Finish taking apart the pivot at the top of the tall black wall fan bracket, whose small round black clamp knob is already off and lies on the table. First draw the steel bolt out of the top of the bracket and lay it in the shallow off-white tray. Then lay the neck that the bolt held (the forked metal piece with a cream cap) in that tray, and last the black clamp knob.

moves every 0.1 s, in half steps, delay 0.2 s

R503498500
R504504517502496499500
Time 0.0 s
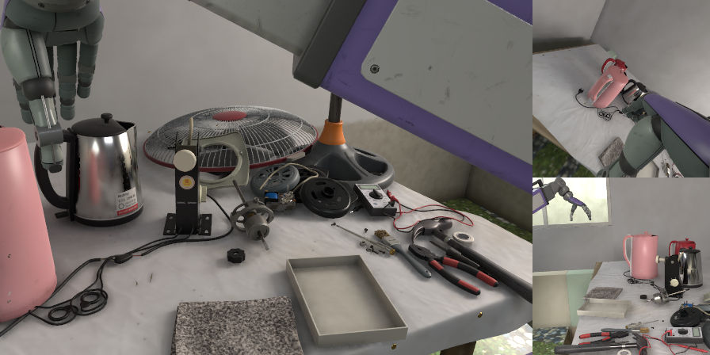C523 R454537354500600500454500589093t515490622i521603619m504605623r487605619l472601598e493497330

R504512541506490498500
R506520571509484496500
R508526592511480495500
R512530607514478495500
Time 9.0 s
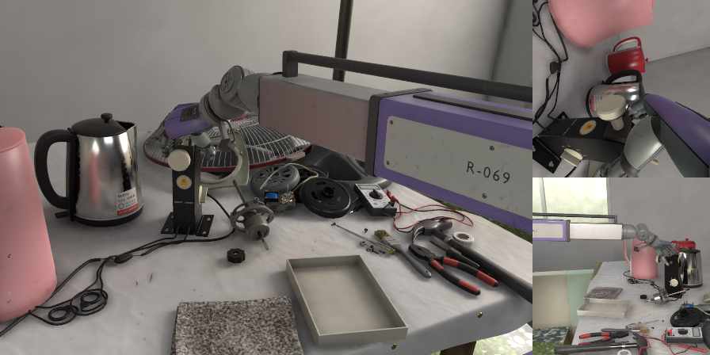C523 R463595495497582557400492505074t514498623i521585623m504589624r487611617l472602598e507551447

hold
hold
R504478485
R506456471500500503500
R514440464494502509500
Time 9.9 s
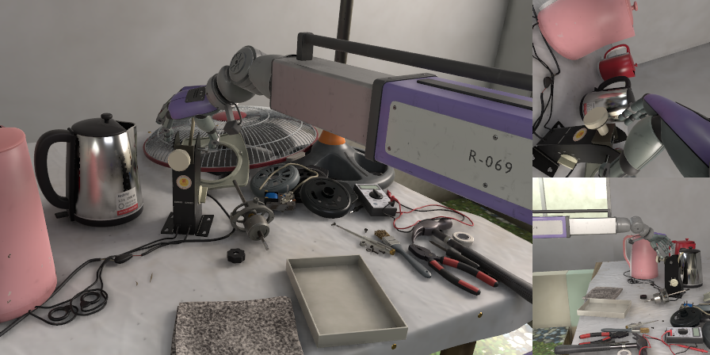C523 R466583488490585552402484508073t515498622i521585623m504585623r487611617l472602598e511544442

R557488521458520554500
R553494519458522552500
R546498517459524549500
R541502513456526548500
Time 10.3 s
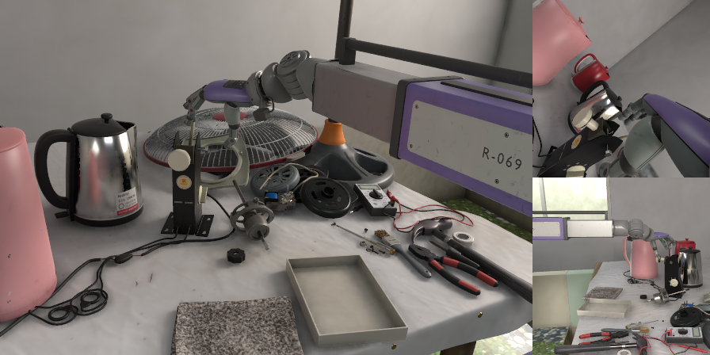C523 R477580491460587528418453532073t515498622i521585623m504585623r487611617l472602598e532547449

R537506511455526547500
R533510509452528543500
R531512510453528541500
R527514508452528539500
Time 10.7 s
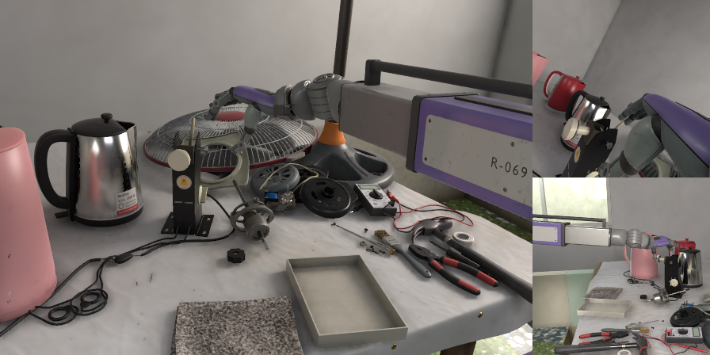C523 R483581493436576511445445563073t515498622i521585623m504585623r487611617l472602598e542556450

R522514507450526537500
R519516506447526535500
R517516507444524535500
R513516508444524532500
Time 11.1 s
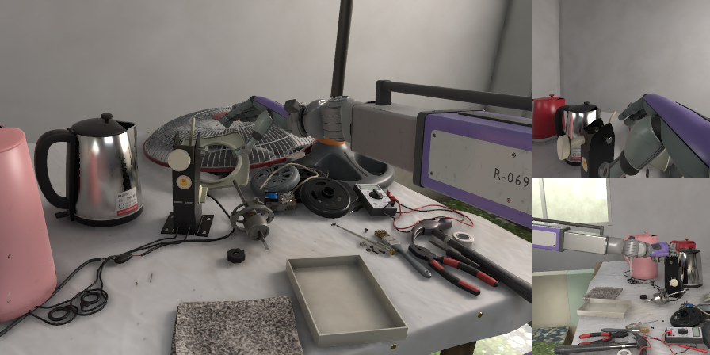C523 R487583494421561501470458586073t515498622i521585623m504585623r487611617l472602598e546561449

R510518508443522530500
R505518507442520529500
R505516507439518528500
R502514506438516527500
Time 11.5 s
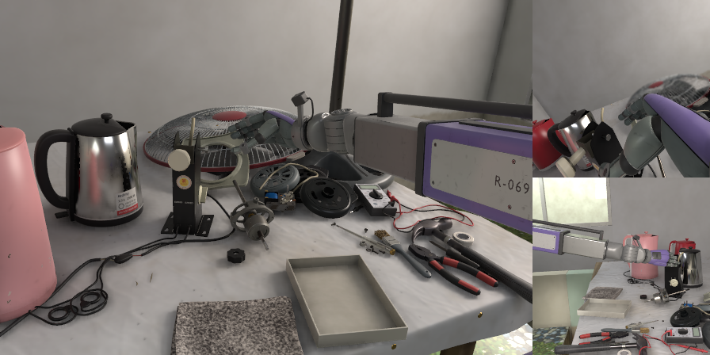C523 R489587496407537494493497600073t515498622i521585623m504585623r487611617l472602598e547567448

R500514507438514527500
R497514507435512526500
R496512505437510525500
R495512503435508526500
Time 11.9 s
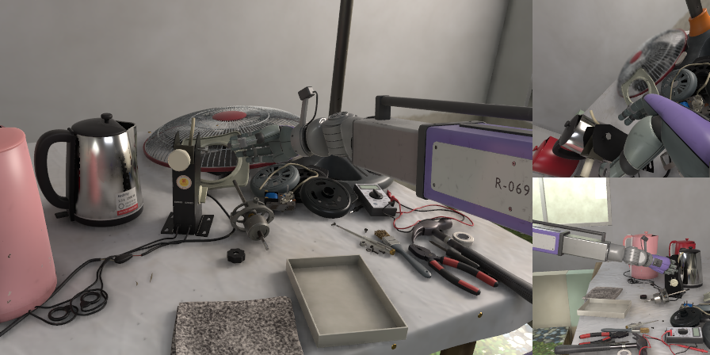C523 R488589497401515492499540592073t515498622i521585623m504585623r487611617l472602598e547568451

R495512503437508525500
R495510503437506522500
R495508503442504521500
R495506503454504518500
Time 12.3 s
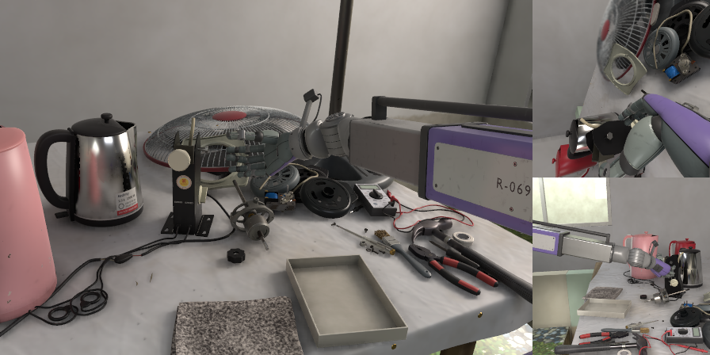C523 R487591498400495496493576565073t515498622i521585623m504585623r487611617l472602598e547570456

R496504501468502513500
R499500498482500505500
hold
R502498499500500500500
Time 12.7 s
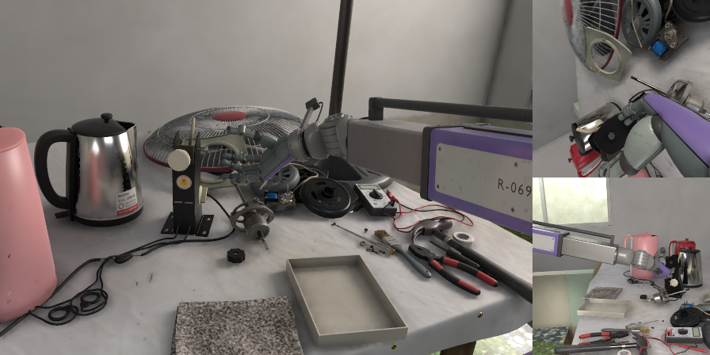C523 R486592499401484500486589544073t515498622i521585623m504585623r487611617l472602598e547571460

hold
hold
hold
R486498498500502500500
R470498499
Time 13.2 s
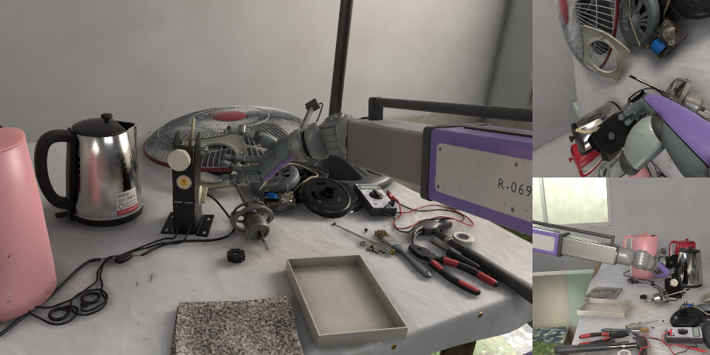C523 R486592499401484500486589544073t515498622i521585623m504585623r487611617l472602598e547571460

R460498499500504497500
R460498499
R463496496
R469498497500502500500
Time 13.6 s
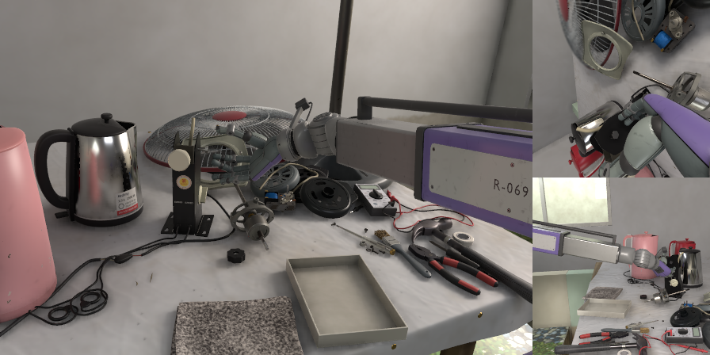C523 R479593499401486502488589544073t515498622i521585623m504585623r487611617l472602598e542571460

R482498498
hold
hold
Rt500506500i500492500
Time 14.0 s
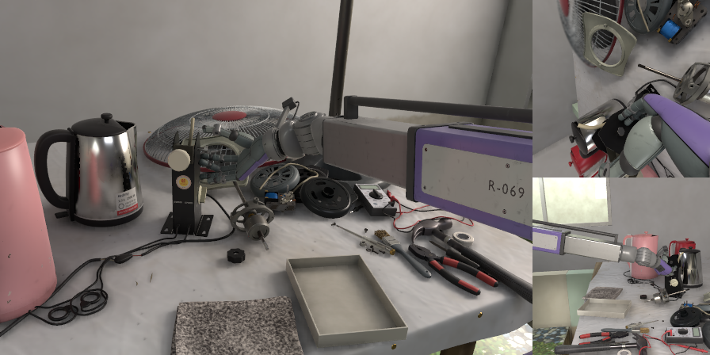C523 R474593499401486503489589544073t515498622i521585623m504585623r487611617l472602598e536571459

Rt500519500i501490501
Rt500529501i501490501m500498500
Rt500526500i500490501m500484500
Rt500517499i499488500
Ri499486499
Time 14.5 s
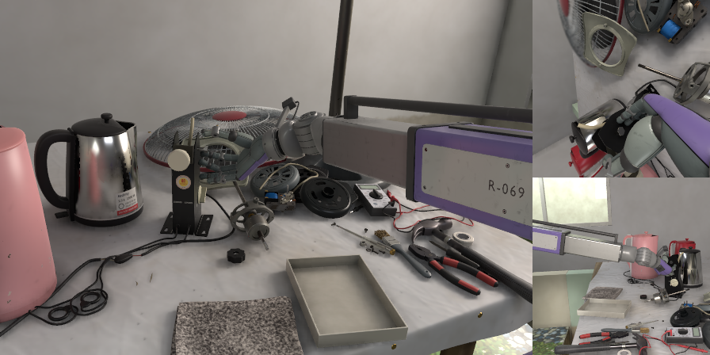C523 R474593499401486503488589544052t515513623i522576624m504585623r487611617l472602598e536571459

hold
hold
Ri500494499
Ri500492498
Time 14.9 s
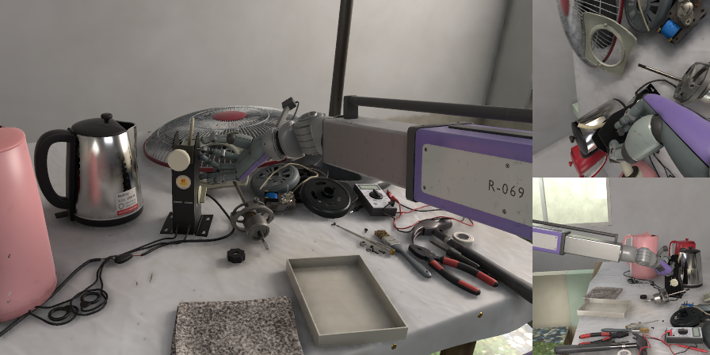C523 R474593499401486503488589544021t515530622i521563623m504569623r487611617l472602598e536571459

Ri499490498
Ri499491498
Ri499493498
Rt500496500i500499500m500488500
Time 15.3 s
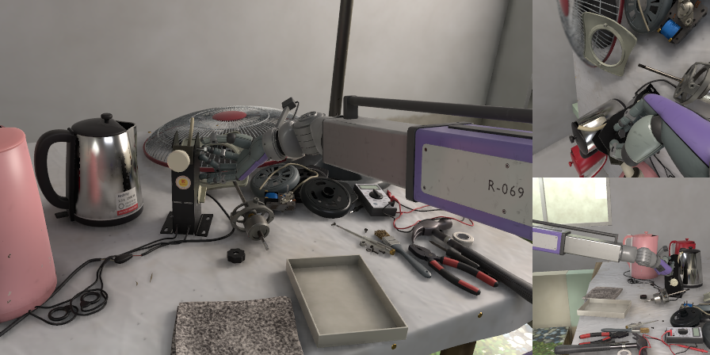C523 R474593499401486503488589544018t515531622i521558622m504569623r487611617l472602598e536571459

Rt500511499i500503501m500486498
Rt503525493i501502501m500485497
Ri501502501m501483494
Rt504520491m501482492
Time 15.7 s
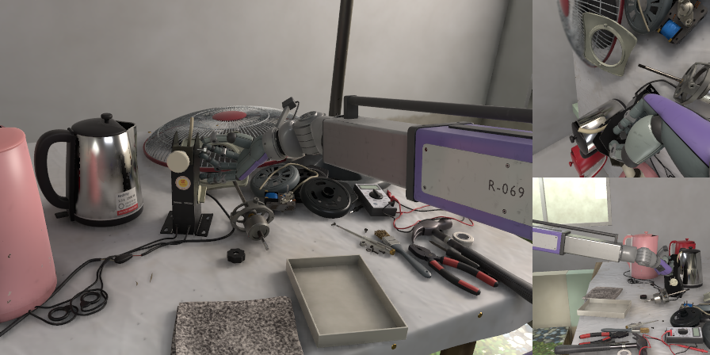C523 R474593499401486503488589544009t515534622i521555621m504560623r487611617l472602598e536571459

Rt503526485
Rt502530480
Rt499531479
Rt495529478i499495499
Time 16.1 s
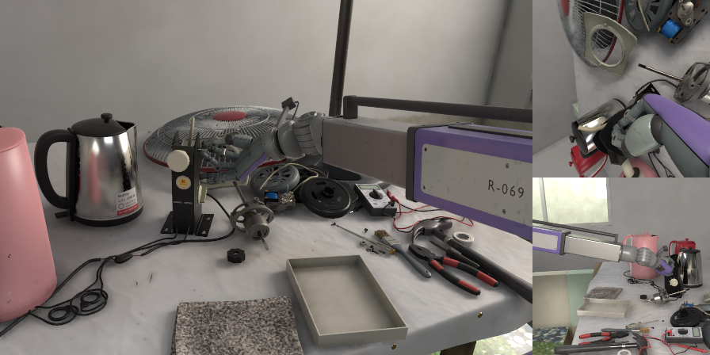C523 R474593499401486503488589544000t522549618i522559622m501555622r487611617l472602598e536571459

Rt492527478
hold
hold
Rt490480509m498509500
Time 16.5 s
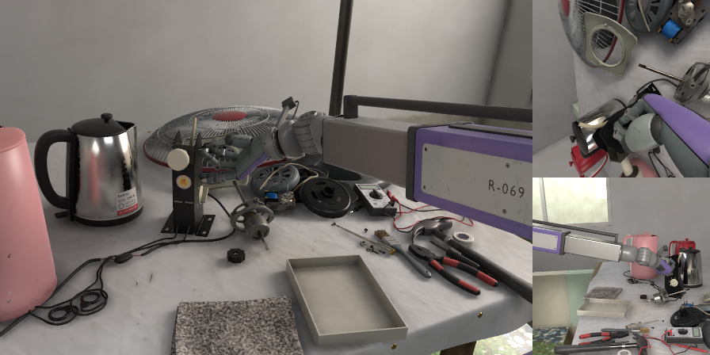C523 R474592499401486503488589544000t523556615i522564623m501554622r487611617l472602598e536571459

Rt488466508m498511499
Rt486456507m499511499
Rt490462501m500508499
Rt500480499i499497499m500500501
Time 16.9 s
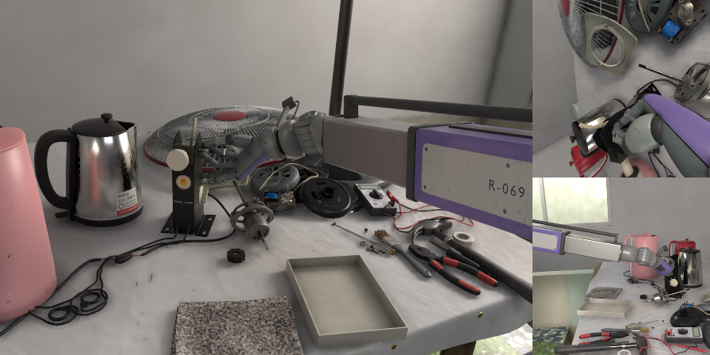C523 R474592499401486503488589544002t517542622i522558622m499561622r487611617l472602598e536571459

Rt505497500i499496499m500496501
Rt506506501i499495499m500495501
Rt504508500i500493498m500496500
Rt502506500i500493498
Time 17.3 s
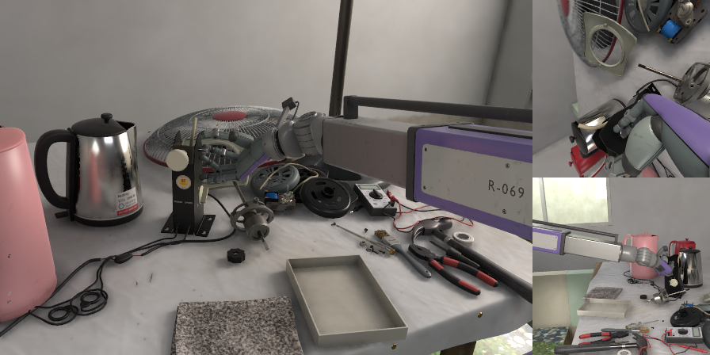C523 R474593499401486503488589544035t513510623i521556621m500563622r486611617l472602598e536571459

hold
Ri501500500
Ri501506502
Ri500506502m504496501
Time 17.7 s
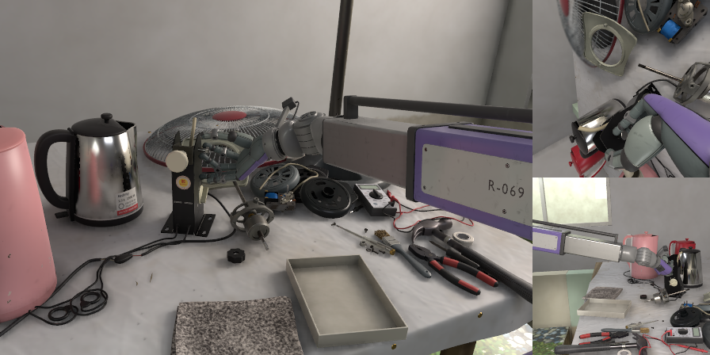C523 R474593499401486503488589544024t515517624i521550620m500560622r487611617l472602598e536571459

Ri499510502m504495501
Ri497508502m504494501
Ri497505501m503491499
Ri498498500m503489498
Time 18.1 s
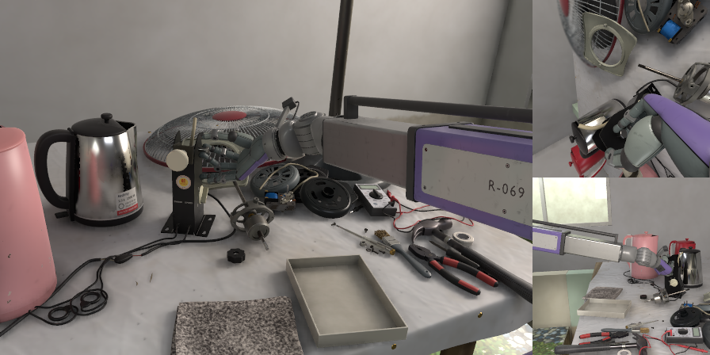C523 R474593499401486503488589544026t515517624i521557622m502559623r487611617l472602598e536571459

Ri500491498m502487496
Ri502484496m500487494
Ri502484495m498491494
Ri501484494m497497496r500501500
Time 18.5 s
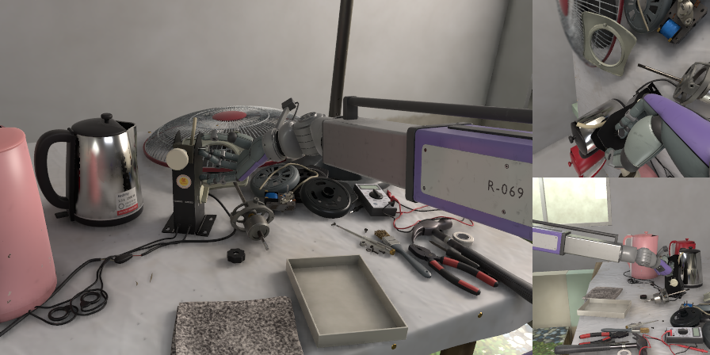C523 R474593499401486503489589544024t515517624i519559622m507554624r487611617l472602598e536571459

Ri499487495m497502498r499499501
Ri498491496m496504498r499497502
Ri497494498m497504499r499496502
Ri498500500m500503500r500496502
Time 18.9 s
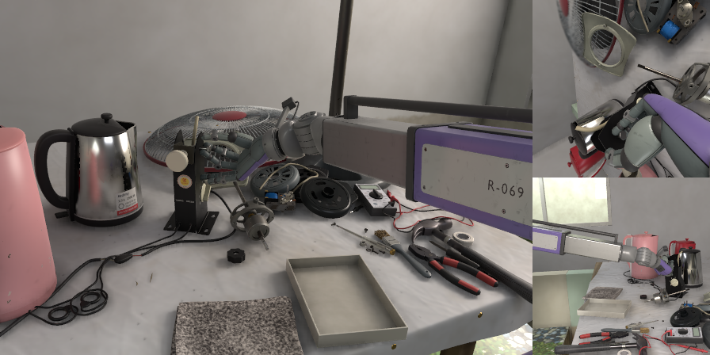C523 R474593499401486503489589544019t515517624i522548619m503555622r486612617l472602598e536571459

Ri498508503m504500502r502496501
Ri497516505m504495501r503502499
Ri499517505m504489500r503506496
Rt500507498i498510502m501510500r503506496
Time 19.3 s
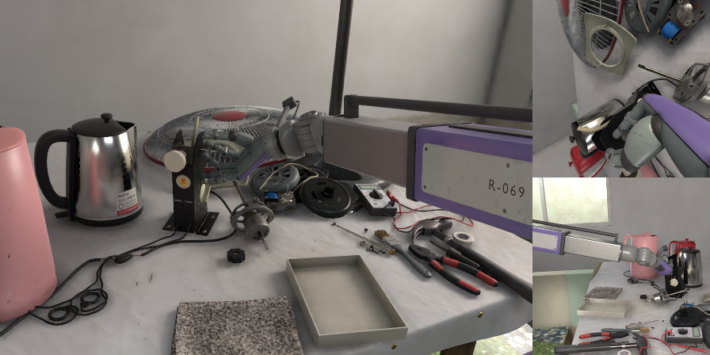C523 R474593499401486503489589544021t515517624i519547618m503559623r486609618l472602598e536571459

Ri498515502m498511499r501507495
Ri499511501m494510499r499499500
Ri499513501m494510498r498497503
Ri500513501m498507499r498495504
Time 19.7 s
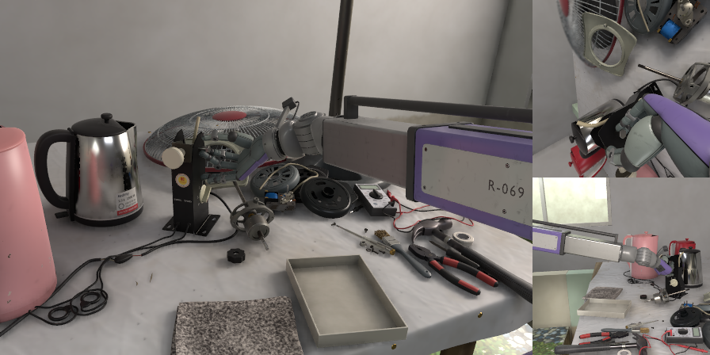C523 R474593499401486503489589544026t515522622i517563622m505563624r489615614l472602598e536571459

Rm501504499
Ri500504500
Ri500496500m501499501
Ri500493500
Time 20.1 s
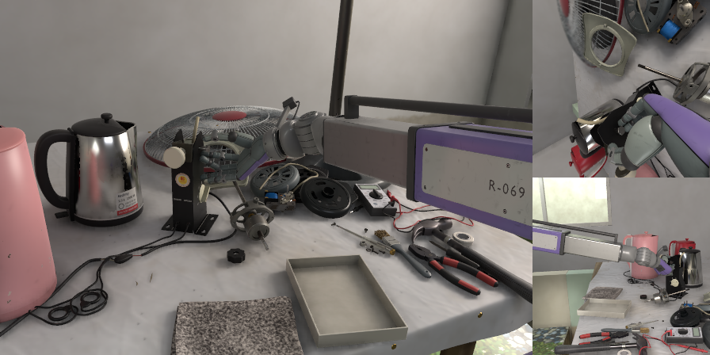C523 R474592499401486503488589544035t515524622i517576623m501573622r486612617l472602598e536571459

hold
hold
hold
R504498502499502496500
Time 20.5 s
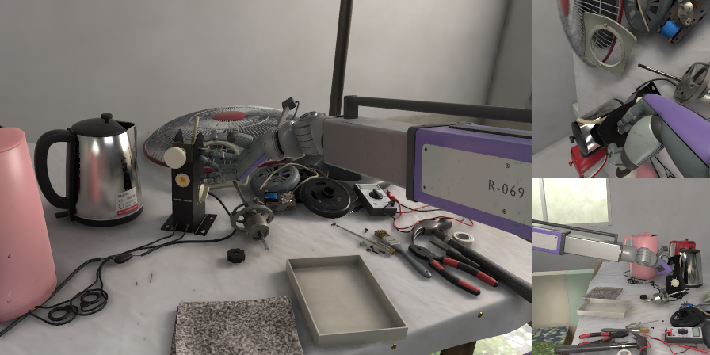C523 R474593499401486503488589544032t515524622i517570623m502572623r487611617l472602598e536571459

R505498507500502493500m501501500
hold
R503496500500500497500
Rm501500499
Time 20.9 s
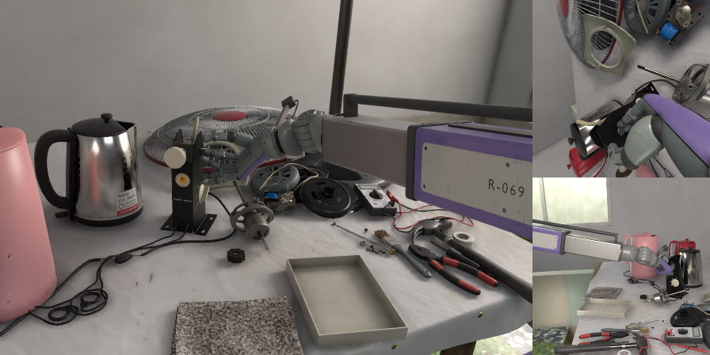C523 R474593500401489504492589544031t515524622i517569623m502572623r487611617l472602598e536570460

R502498499
Rm501500500
hold
Rt500502500i504491499m500489501
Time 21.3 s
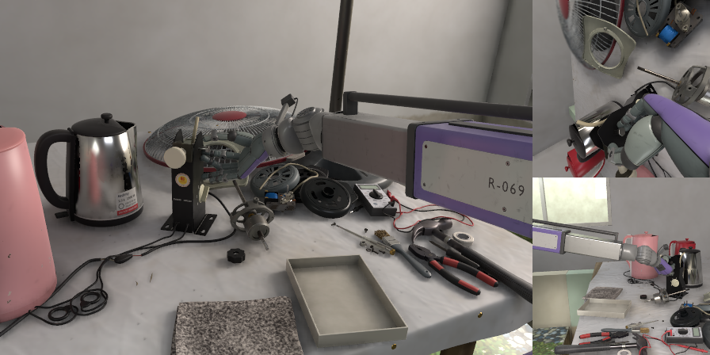C523 R474593500401490504492589544031t515524622i517569623m504572623r487611617l472602598e536569460

Rt500516500i504492499
Rm500487500
Ri502495499m500493499
Ri501491498
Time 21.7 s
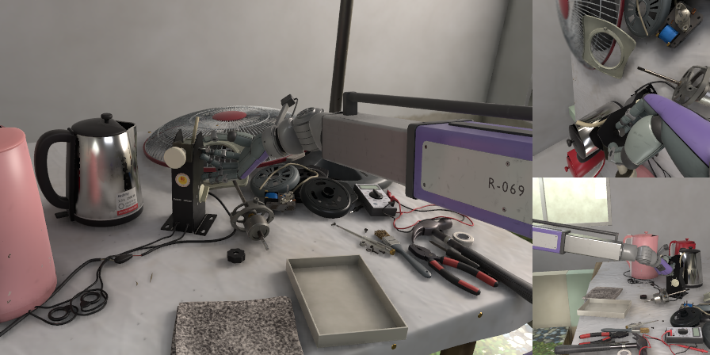C523 R474593500401490504492589544016t515532622i520563623m504563624r487611617l472602598e536570460

Ri500489498
Rt500505498i499489498
Rt501508495i498488496m501498500
Rt501510494i498490497
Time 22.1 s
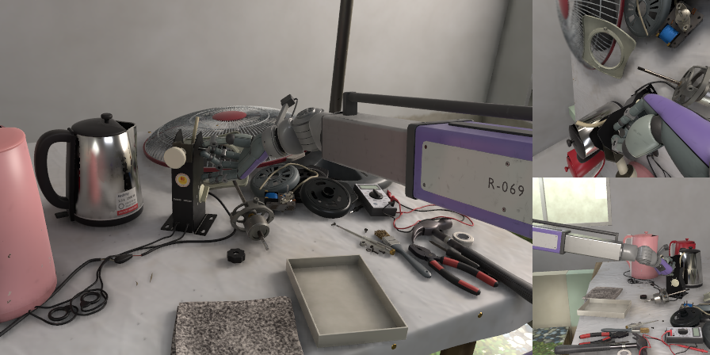C523 R474593500401490504492589544005t515539622i522559622m504558623r487611617l472602598e536570460

Rt502510493i497497499m501497499
Rt503513492i497503501
Rt504516491i498508502m500496498
hold
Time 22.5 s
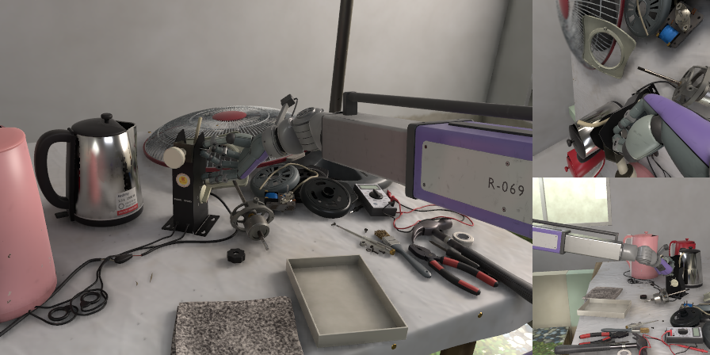C523 R474593500401490504492589544001t515540620i520554621m504558624r487611617l472602598e536570460

Rt502509499m501485492
R502498499t501515497i500504501m501479488
Rt499520495m501479488
Rt497526489i499502500m500481488
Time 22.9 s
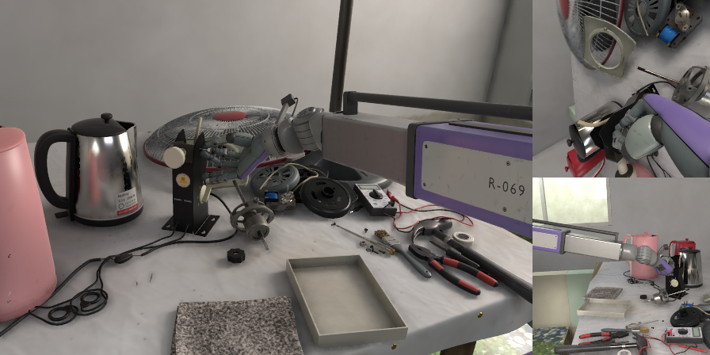C523 R474593500401490504493589544000t519544619i519561622m505557622r487611617l472602598e536569460

Rt495528484i499500500
Rt490522485i499498500
Rt483512489i500493499
hold
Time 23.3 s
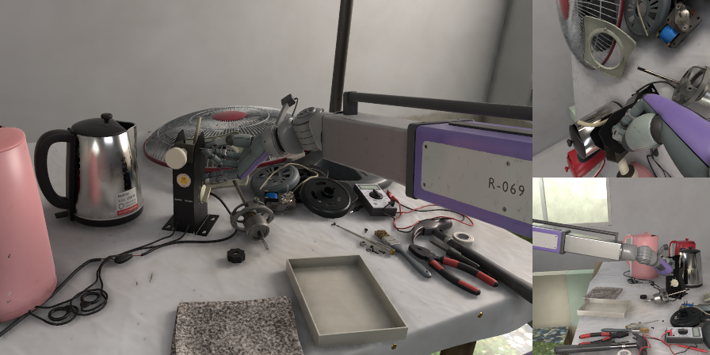C523 R474593500401490504492589544000t523553619i518562622m504551620r487611617l472602598e536569460

Rt495498499i501498500
Rt491498498
Rt487498496i501499500
Rt482501494i501498500
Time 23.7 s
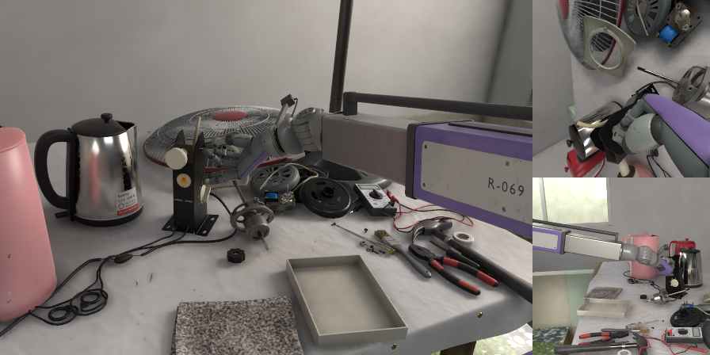C523 R474593500401490504493590544000t523550618i518561622m505548618r487611617l472602598e536570460

Rt480507491
Rt480514488i500498499
R506498498501500504500t479520486
R509500499501500512500
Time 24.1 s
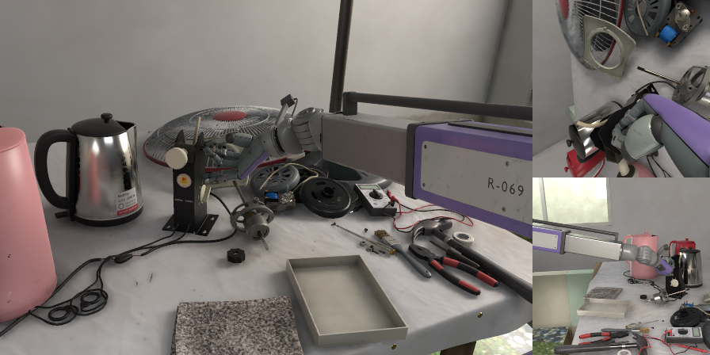C523 R474593500401490504493590544000t521546616i519560622m505545616r487611617l472602598e536569460

R513502498500500517500t497504502i500499500
R516504498501500519500t494505503i500491498
R518506497501500522500t490506503i500490498
R517504496501500522500t485510499i500488497r500503498
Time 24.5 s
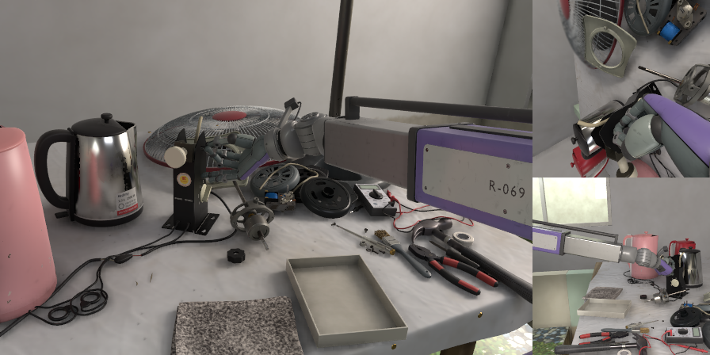C523 R476593500402481504485588544000t522549617i519561622m505546617r487611617l472602598e538574460

R517504496502498523500t482514493i500486496r499508495
R516504498502498523500t482518487r499509495
R516506498500500524500t477512488i500491497r499509494
R515506497500500524500
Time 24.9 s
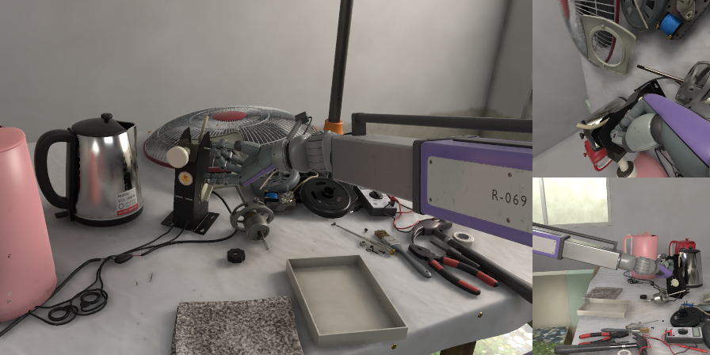C523 R479593500406467504472585545000t520546622i518557621m505546617r486616615l472602598e542582460

R513504498502500523500
R513506498502500523500
R513506498502500523500
R513506498502500523500
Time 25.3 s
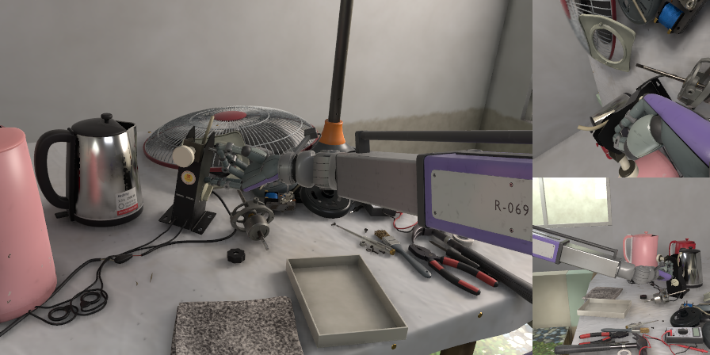C523 R482594500412453504459579545000t514542621i518557621m505545616r485622611l472602598e544590460

R509504499502500520500t506513494i501504501
R507502500502500516500t509520488i501507501
R504500499502500510500t510524485i501508501r501500500
Rt507524484m500494495r500497502
